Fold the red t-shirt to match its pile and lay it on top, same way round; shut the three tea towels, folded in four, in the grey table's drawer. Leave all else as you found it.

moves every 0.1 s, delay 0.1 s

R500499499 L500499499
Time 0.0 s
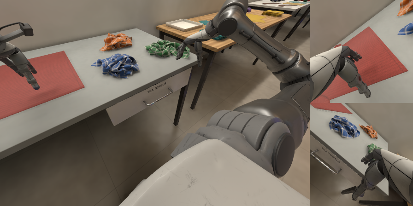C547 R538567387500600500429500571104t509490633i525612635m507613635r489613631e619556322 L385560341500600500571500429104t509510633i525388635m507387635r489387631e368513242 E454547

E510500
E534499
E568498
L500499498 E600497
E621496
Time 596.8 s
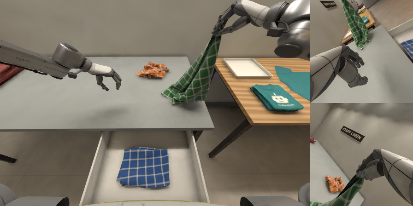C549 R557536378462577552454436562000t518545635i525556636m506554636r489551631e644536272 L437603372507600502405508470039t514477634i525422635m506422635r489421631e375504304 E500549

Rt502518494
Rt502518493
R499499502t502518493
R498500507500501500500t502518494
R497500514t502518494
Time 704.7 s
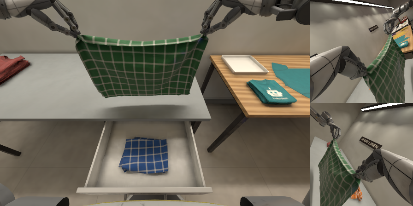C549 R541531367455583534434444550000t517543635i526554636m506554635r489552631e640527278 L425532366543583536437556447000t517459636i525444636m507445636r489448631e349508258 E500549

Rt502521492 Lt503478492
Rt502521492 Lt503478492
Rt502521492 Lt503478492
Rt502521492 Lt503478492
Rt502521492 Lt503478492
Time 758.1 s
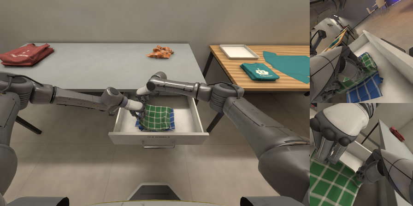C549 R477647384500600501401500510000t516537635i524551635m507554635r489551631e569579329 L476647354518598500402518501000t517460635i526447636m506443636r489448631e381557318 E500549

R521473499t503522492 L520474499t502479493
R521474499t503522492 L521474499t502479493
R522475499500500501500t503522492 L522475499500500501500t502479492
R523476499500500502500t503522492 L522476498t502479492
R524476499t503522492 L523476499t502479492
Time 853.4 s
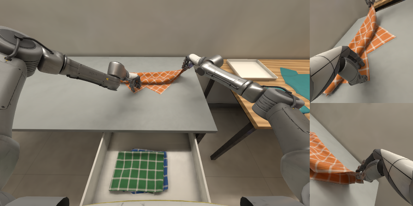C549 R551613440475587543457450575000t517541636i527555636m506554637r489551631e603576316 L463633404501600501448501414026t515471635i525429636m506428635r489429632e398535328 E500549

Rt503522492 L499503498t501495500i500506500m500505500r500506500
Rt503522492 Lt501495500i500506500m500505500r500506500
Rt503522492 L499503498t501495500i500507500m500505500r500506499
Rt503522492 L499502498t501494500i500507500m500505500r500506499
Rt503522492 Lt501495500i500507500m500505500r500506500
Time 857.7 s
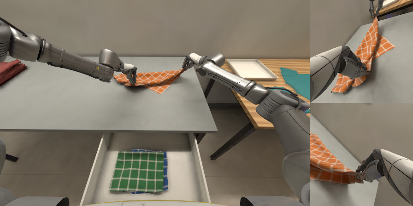C549 R550608433476588541456452576000t517541636i527555636m506554637r489551631e610575312 L459613401503600505447506416000t517458635i527445636m506445636r489448632e389519320 E500549

R496472470497498498500t503522492 L481469496506503496500t503478492
R496472470496498498500t503522492 L482469496505503496500t503478492
R496472470496498498500t503522492 L483469497505503495500t503478492
R496472470496498498500t503522492 L484469496506503495500t503478492
R496472470496498499500t503522492 L484469495506503496500t503478492
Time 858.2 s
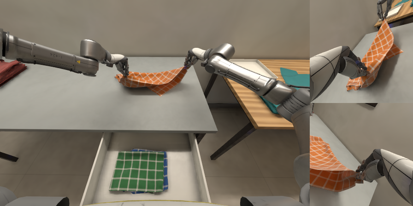C549 R548594418479591536452458577000t517542636i527555636m506554637r489551631e620567306 L450596401512598515443519420000t517458635i527445636m506445636r489448632e376514309 E500549

R496471471497498499500t503522492 L485470495506503496500t503478492
R496471471497497498500t503522492 L486470496506503496500t503478492
R496471471496497498500t503522492 L487471495505503496500t503478492
R496471471t503522492 L488470495505503496500t503478492
R497471471499498500500t503522492 L489470493504503496500t503478492
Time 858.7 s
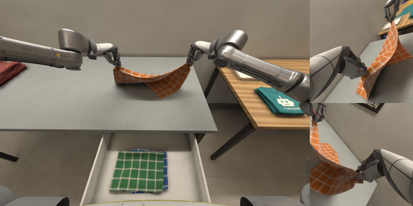C549 R546581404480593531448463577000t517542636i527555636m506554637r489551631e626559302 L443582399519595524441531426000t517458635i527445636m506445636r489448632e370511301 E500549

R497470471501497502500t503522492 L489470491504504496500t503478492
R497470471502496503500t503522492 L490470488503504497500t503478492
R497471471503496503500t503522492e511484487 L490471485503503497500t503478492
R497471471503496503500t503522492 L491471481503503497500t503478492
R496470471503497503500t503522492 L491471478503504497500t503478492e495485478
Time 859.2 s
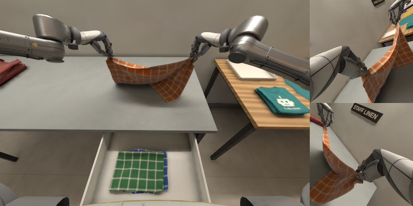C549 R544565388476591533445459573000t517542636i527555636m506554637r489551631e634549293 L437564394527591530439541432000t517458635i527445636m506445636r489448632e365501288 E500549

R496471472503497503500t503522492 L492471475503504497500t503478492
R496471472503496503500t503522492 L491472474502504497500t503478492
R497471472503496503500t503522492 L492471471502504497500t503478492
R497471472503497503500t503522492 L493471469502504497500t503478492e489496471
R497470472503497503500t503522492 L494471467503503497500t503478492e485504470
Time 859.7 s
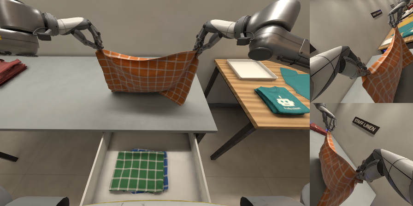C549 R542549374469588537444452567000t517542636i527555636m506554637r489551631e639542284 L433549380535588533437548439000t517458635i527445636m506445636r489448632e359495272 E500549

R496470472503497503500t503522492 L493472466503503497500t503478492e485507469
R496471472503497503500t503522492 L494472464502504497500t503478492e485511469
R497471473503497503500t503522492 L495473463502504497500t503478492e485516470
R497475478503497503500t503522492 L496477468502504497500t503478492e488516476
R498481483502497502500t503522492 L497482476501503498500t503478492e491514483
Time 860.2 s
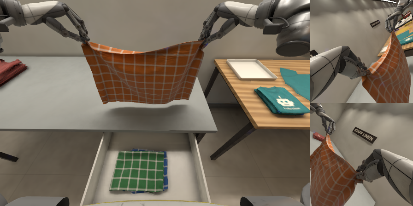C549 R540535361463584540443446562000t517542636i527555636m506554637r489551631e642535277 L431536364541584536436554445000t517457635i527445636m506445636r489448632e352501258 E500549

R499490491t503522492 L499490486500502499500t503478492
R500496497t503522492 L500496495t503478492
Rt503522492 Lt503478492
Rt503522492 Lt503478492
Rt503522492 Lt503478492
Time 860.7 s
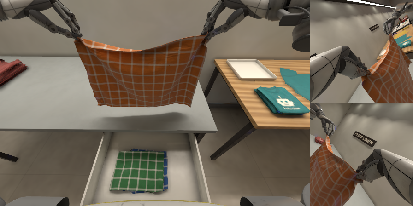C549 R539530357461583540443444559000t517542636i527555636m506554637r489551631e643532274 L430531358543583536436556448000t517457635i527445636m506445636r489448632e350505253 E500549

Rt503522492 Lt503478492
R500499498t503522492 L500498497t503478492
Rt503522492 L500497497t503478492
Rt503522492 Lt503478492
Rt503522492 Lt503478492
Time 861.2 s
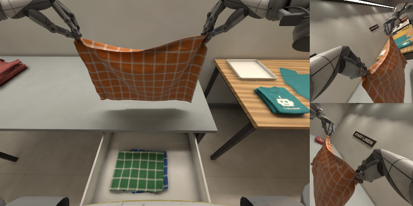C549 R539530357461583541443444559000t517542636i527555636m506554637r489551631e643532274 L430531358543583536436556448000t517457635i527445636m506445636r489448632e350505253 E500549

Rt503522492 Lt503478492
Rt503522492 Lt503478492
Rt503522492 Lt503478492
Rt503522492 Lt503478492
Rt503522492 Lt503478492
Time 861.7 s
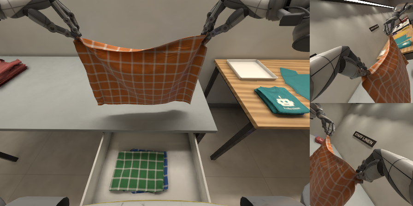C549 R539530357461583541443444559000t517542636i527555636m506554637r489551631e643532274 L430530358543583536436556448000t517457635i527445636m506445636r489448632e350505252 E500549

Rt503522492 Lt503478492
Rt503522492 Lt503478492
Rt503522492 Lt503478492
Rt503522492 Lt503478492 B498500500
Rt503522492 Lt503478492 B489500500
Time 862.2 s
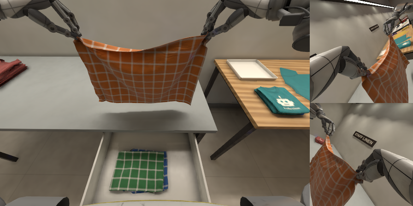C549 R539530357461583541443444559000t517542636i527555636m506554637r489551631e643532274 L430531358543583536436556448000t517457635i527445636m506445636r489448632e350505252 E500549

Rt503522492 Lt503478492 B474499500
Rt503522492 Lt503478492 B461499500
Rt503522492 Lt503478492 B457499500
Rt503522492 Lt503478492 B462499500
Rt503522492 Lt503478492 B476500500
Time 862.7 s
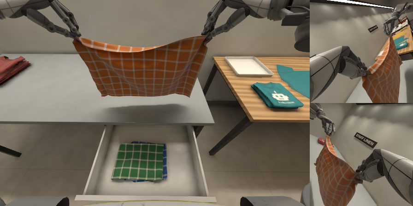C548 R539529356461582541442443559000t517542636i527555636m506554637r489551631e643532273 L430530357544582536436557448000t517457635i527445636m506445636r489448632e350505251 E500549

Rt503522492 Lt503478492
Rt503522492 Lt503478492
Rt503522492 Lt503478492
Rt503522492 Lt503478492
Rt503522492 Lt503478492
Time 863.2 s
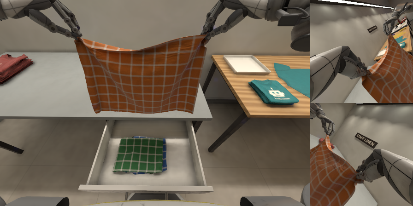C549 R539531358461583540443444560000t517542636i527555636m506554637r489551631e643532273 L430531358543583535436556447000t517457635i527445636m506445636r489448632e350504252 E500549

Rt503522492 Lt503478492
Rt503522492 Lt503478492
Rt503522492 Lt503478492
Rt503522492 Lt503478492
Rt503522492 Lt503478492
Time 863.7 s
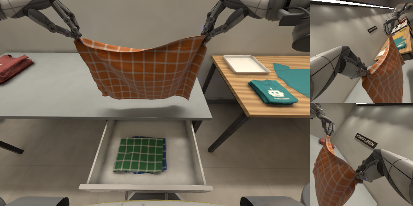C549 R539530357461583540443444559000t517542636i527555636m506554637r489551631e643532274 L430531358543583536436556448000t517457635i527445636m506445636r489448632e350505252 E500549

Rt503522492 Lt503478492
Rt503522492 L500499497t503478492
R502502499t503522492 L499501498t503478492
R503505498500499500500t503522492 L498504498500501500500t503478492
R504507496500498500500t503522492 L498506496500502501500t503478492
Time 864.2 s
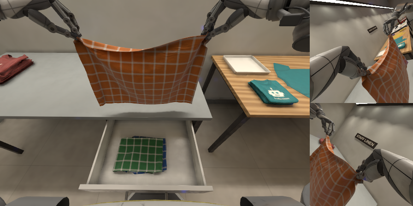C549 R540531357461583540442444559000t517542636i527555636m506554637r489551631e643532273 L430531358543583536436556448000t517457635i527445636m506445636r489448632e349505252 E500549

R505508494499498499500t503522492 L497507495500502501500t503478492
R507509494499498499500t503522492 L496508494499502501500t503478492
R507509495499498499500t503522492 L496509494499502500500t503478492e498507502
R505507496t503522492 L497507496t503478492e497508501
R504506497500499500500t503522492 L497505497500501500500t503478492
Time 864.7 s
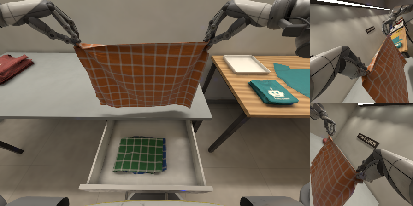C549 R542536355460584538440445558000t517542636i527555636m506554637r489551631e645531268 L428536356544583533433555450000t517457635i527445636m506445636r489448632e348509252 E500549

R502503498500499500500t503522492 Lt503478492
R501500498t503522492 Lt503478492
Rt503522492 Lt503478492
Rt503522492 Lt503478492
Rt503522492 Lt503478492
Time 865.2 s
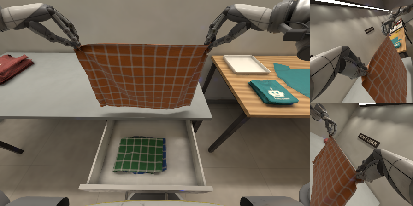C549 R543537355460584538439445557000t517542636i527555636m506554637r489551631e645530267 L427537355544583533433555450000t517457635i527445636m506445636r489448632e348509251 E500549

Rt503522492 Lt503478492
Rt503522492 Lt503478492
Rt503522492 Lt503478492
Rt503522492 Lt503478492
Rt503522492 Lt503478492
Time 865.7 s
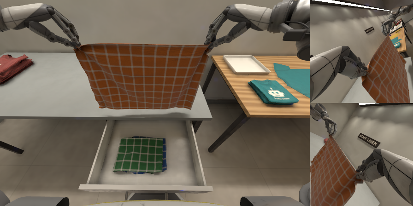C549 R543537355460584538439445557000t517542636i527555636m506554637r489551631e645530267 L427537355544583533433555450000t517457635i527445636m506445636r489448632e348509251 E500549

Rt503522492 L500500499t503478492
R501500499t503522492 Lt503478492
Rt503522492 Lt503478492
Rt503522492 Lt503478492
Rt503522492 Lt503478492
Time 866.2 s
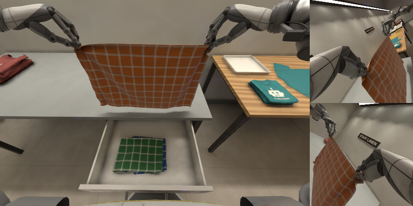C549 R543537355460584538439445557000t517542636i527555636m506554637r489551631e645530267 L427537355544583533433555450000t517457635i527445636m506445636r489448632e348509251 E500549

Rt503522492 Lt503478492
Rt503522492 Lt503478492
Rt503522492 Lt503478492
Rt503522492 Lt503478492
Rt503522492 Lt503478492
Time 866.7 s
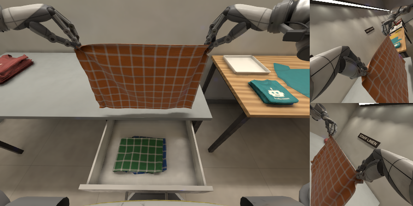C549 R543537355460584538439445557000t517542636i527555636m506554637r489551631e645530267 L427537355544583533433555450000t517457635i527445636m506445636r489448632e348509251 E500549

Rt503522492 Lt503478492
Rt503522492 Lt503478492
Rt503522492 Lt503478492
Rt503522492 Lt503478492
Rt503522492 Lt503478492
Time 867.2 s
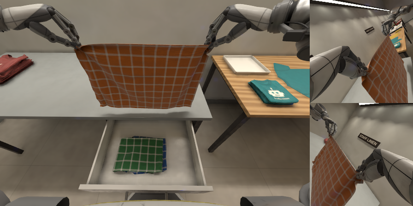C549 R543537355460584538439445557000t517542636i527555636m506554637r489551631e645530267 L427537355544583533433555450000t517457635i527445636m506445636r489448632e348509251 E500549

Rt503522492 Lt503478492
Rt503522492 Lt503478492
Rt503522492 Lt503478492
Rt503522492 Lt503478492
Rt503522492 Lt503478492
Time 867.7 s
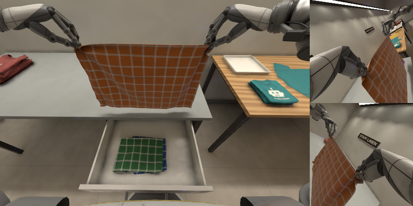C549 R543537355460584538439445557000t517542636i527555636m506554637r489551631e645530267 L427537355544583533433555450000t517457635i527445636m506445636r489448632e348509251 E500549

Rt503522492 Lt503478492
Rt503522492 Lt503478492
Rt503522492 Lt503478492
Rt503522492 Lt503478492
Rt503522492 Lt503478492
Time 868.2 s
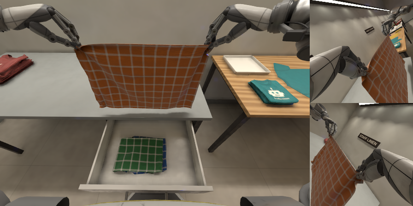C549 R543537355460584538439445557000t517542636i527555636m506554637r489551631e645530267 L427537355544583533433555450000t517457635i527445636m506445636r489448632e348509251 E500549

Rt503522492 Lt503478492
Rt503522492 Lt503478492
Rt503522492 Lt503478492
Rt503522492 Lt503478492
Rt503522492 Lt503478492
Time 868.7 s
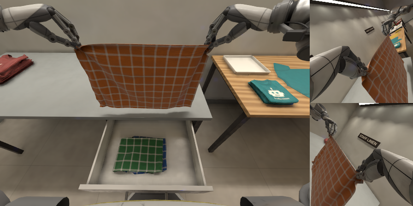C549 R543537355460584538439445557000t517542636i527555636m506554637r489551631e645530267 L427537355544583533433555450000t517457635i527445636m506445636r489448632e348509251 E500549

Rt503522492 Lt503478492
Rt503522492 Lt503478492
Rt503522492 Lt503478492
Rt503522492 Lt503478492
Rt503522492 Lt503478492
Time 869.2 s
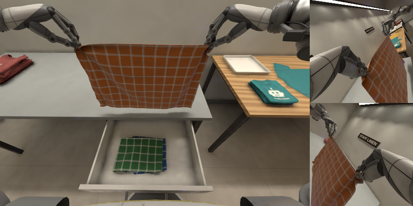C549 R543537355460584538439445557000t517542636i527555636m506554637r489551631e645530267 L427537355544583533433555450000t517457635i527445636m506445636r489448632e348509251 E500549

Rt503522492 Lt503478492
Rt503522492 Lt503478492
Rt503522492 Lt503478492
Rt503522492 Lt503478492
Rt503522492 Lt503478492
Rt503522492 Lt503478492
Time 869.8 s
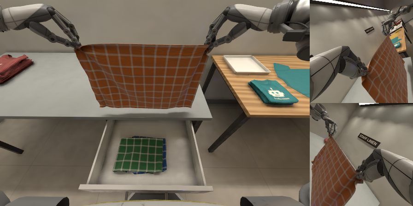C549 R543537355460584538439445557000t517542636i527555636m506554637r489551631e645530267 L427537355544583533433555450000t517457635i527445636m506445636r489448632e348509251 E500549

Rt503522492 Lt503478492
R500501505t503522492 L500501505t503478492
R500508526t503522492 L499508526t503478492e507492526
R500515546t503522492 L499516546500499501500t503478492e510493542
R499520555500501500500t503522492 L500521555499498501500t503478492
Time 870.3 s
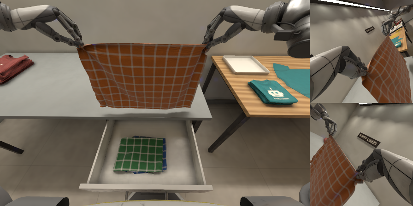C548 R543540365460584537439445557000t517542636i527555636m506554637r489551631e643536277 L427540366544584533433555450000t517457635i527445636m506445636r489448632e350507262 E500549

R499521554500502499500t503522492 L499521553500497500500t503478492
R499522548500502499500t503522492 L499521547501496500500t503478492
R499525544500503499500t503522492 L499524544501496501500t503478492
R499529543t503522492 L499529543501496501500t503478492
R499534543501503500500t503522492 L499533544500495501500t503478492
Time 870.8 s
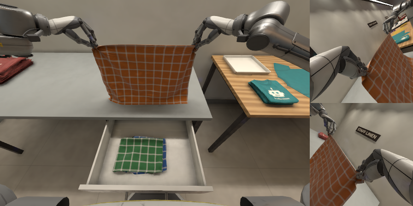C549 R543554391462585537440447560000t517542636i527555636m506554637r489551631e633549294 L427554392541585534435553446000t517457635i527445636m506445636r489448632e357510283 E500549

R499537542501503500500t503522492 L499537542500495501500t503478492
R500539539500503499500t503522492 L500538539501496501500t503478492
R500538538t503522492 L499538537501496501500t503478492
R499538537501502499500t503522492 L499537537501496501500t503478492
R499538537501503499500t503522492e475516522 L499538537500496501500t503478492
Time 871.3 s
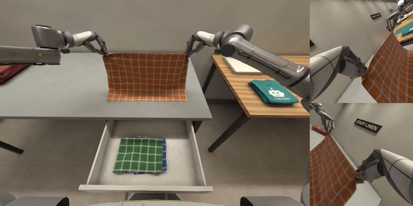C549 R542575413464585538442448562000t517542636i527555636m506554637r489551631e623560306 L426575413538585535438552442000t517457635i527445636m506445636r489448632e365524302 E500549

R500539536500503499500t503522492 L499538536500495501500t503478492
R500537534500503500500t503522492 L500536534501495501500t503478492
R500535531500503500500t503522492 L500534531501496501500t503478492
R500532528501503499500t503522492 L499532528500496501500t503478492
R500528525501503499500t503522492 L499528525500496501500t503478492
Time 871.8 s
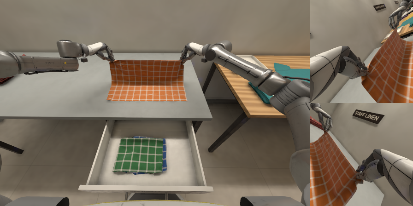C549 R542593429466586538444449565000t517542636i527555636m506554637r489551631e612566313 L426593430535586537441551438000t517457635i526445636m506445636r489448632e375537313 E500549

R500523520500503499500t503522492 L500523520501496501500t503478492
R501518515t503522492 L501518515501496501500t503478492
R501512509500502499500t503522492 L500511509500495501500t503478492
R500507505500503499500t503522492 L500506505500496501500t503478492
Rt503522492 L500501501t503478492
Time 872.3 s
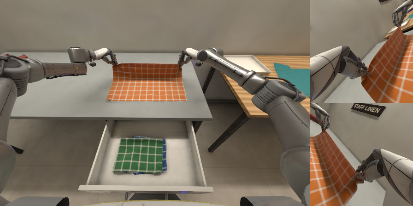C549 R542604439469587539446450568000t517542636i527555636m506554637r489551631e601570319 L426604439532587538445550433000t517457635i527445636m506445636r489448632e385548321 E500549

Rt503522492 Lt503478492
Rt503522492 Lt503478492
Rt503522492 Lt503478492
Rt503522492 Lt503478492
Rt503522492 Lt503478492
Rt503522492 Lt503478492
R498497495t503522492 L498497496499501501500t503478492
R495493490t503522492 L495494491498502502500t503478492
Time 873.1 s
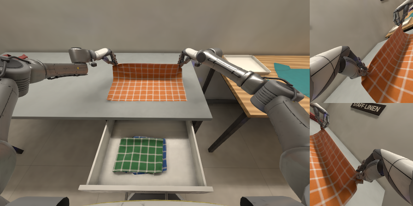C549 R542604439470587539446450568000t517542636i527555636m506554637r489551631e601570320 L426604440531587539445550433000t517457635i527445636m506445636r489448632e385548321 E500549

R493490484499499499500t503522492 L493489485498504503500t503478492
R492488477t503522492 L492488478496506503500t503478492
R494490472499499499500t503522492 L494489474495507503500t503479492e496476496
R498494470t503522492 L498493471496506504500t503479492
R500496470499500500500t503522492 L501495470496506504500t503478492
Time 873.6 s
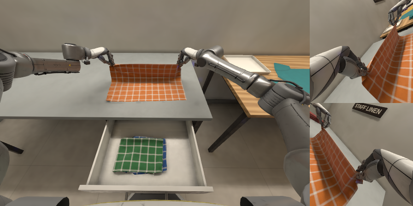C549 R539600430471588538445452568000t517542636i527555636m506554637r489551631e607571315 L423600431530590532438544435000t517457635i527445636m506445636r489448632e381539318 E500549

R501498469498500500500t503522492 L501497469496507504500t503478492
R501500469498499499500t503522492e516502486 L501499469496507504500t503479492
R500503469t503522492e515502486 L501502470496507504500t502479492
R501507470499498500500t503522492e513506485 L501506471496506504500t503479492
R501511471499498500500t503522492e511509485 L502510471496506504500t503479492
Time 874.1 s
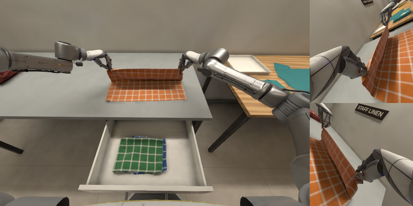C549 R539600413472589536444454569000t517542636i527555636m506554637r489551631e618575305 L423600415526594522427534441000t517457635i527445636m506445636r489448632e373528311 E500549

R501514472t503522492 L502513472496506504500t503479492
R501515473499499499500t503522492 L501515473496507505500t502479492
R501516474498499499500t503522492 L501515474496507505500t502479492
R501517475498498499500t503522492 L501516475496506505500t502479492
R500519477t503522492 L502518477496506505500t502479492
